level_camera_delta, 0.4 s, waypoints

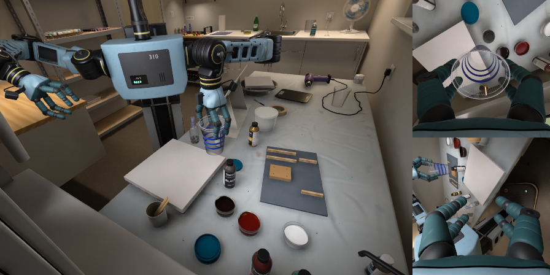R -483 267 602, 70 71 -2, -71 70 2, 48, tips 18 -32 131, 19 32 131, -19 32 131, -19 -32 131. L 3 330 533, 1 100 -1, 52 -1 -85, 71, tips 19 43 131, 19 -44 131, -19 -44 131, -19 41 131. Base. Camera 602, -3 57 82, 100 6 0

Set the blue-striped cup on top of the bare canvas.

R499500500500500500501r500499500 L351578561500531501485t500497500i500506500m500504500r500494500
